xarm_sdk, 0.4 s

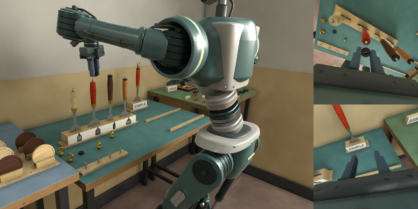R 474 -331 207, 87 -7 -50, -9 -100 0, 42. L 530 173 310, 0 -9 -100, 26 -96 8, 23. Base. Camera -373 782 502, 62 -72 -30, -75 -66 4
right.set_servo_cartesian([473.8, -330.9, 207.2, -179.6, -60.3, -5.4])
right.set_gripper_position(328)
left.set_servo_cartesian([530.0, 173.0, 310.2, 175.3, 1.3, 15.3])
left.set_gripper_position(175)
base.move(0.0, 0.0, 0.0)

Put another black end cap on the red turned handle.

left.set_servo_cartesian([537.1, 174.7, 307.3, 175.3, 1.3, 15.3])
left.set_gripper_position(0)
base.move(0.0, 0.2, 0.0)
